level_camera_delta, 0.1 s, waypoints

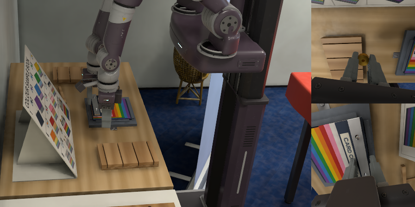R -144 947 1684, -1 100 0, -98 -1 -20, 30. L -84 891 1451, 1 100 0, 0 0 100, 23. Base. Camera 996, 4 49 87, 100 -9 0

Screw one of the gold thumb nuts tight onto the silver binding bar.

R500498500500500500500 L501500500500502500477 B501500500
